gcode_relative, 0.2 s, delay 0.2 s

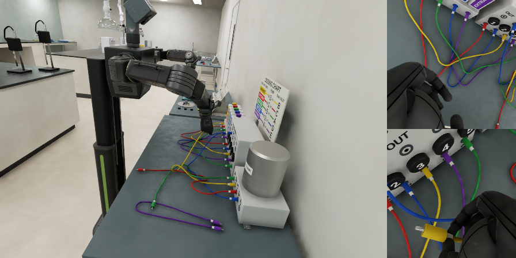R 472 -38 175, 1 78 -62, 28 -60 -75, 0, tips 14 30 91, 16 44 92, 6 38 52, -9 36 47, -18 35 43. L 327 246 366, -26 -91 -32, -43 -18 88, 11, tips 14 -23 91, 14 -56 92, 6 -37 62, -9 -33 55, -18 -33 50. Base. Camera 407 -1061 628, -2 91 -41, 99 6 9

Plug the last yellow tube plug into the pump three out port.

T1 G91 G1 X16.2 Y-0.8 Z-8.4 A2.8 B0.8 C-7.5 S0.0
T2 G91 G1 X0.0 Y0.0 Z0.0 A0.0 B0.0 C0.0 S11.7
